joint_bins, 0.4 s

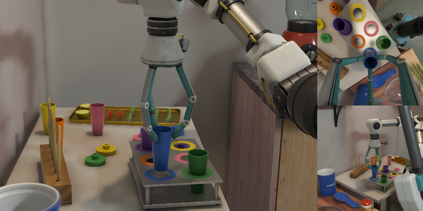R joints -9 128 52 118 -53 89 128, 436 -187 948, 0 0 -100, -26 97 0, 36, tips 0 -23 199, 22 13 199, -21 13 199. Torso joints 131. Camera 657 807 1301, -20 -94 -28, -98 21 1

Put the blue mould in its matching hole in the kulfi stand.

124 127 123 134 122 119 130 30 128 128 128 128 128 128 128 128 128 128
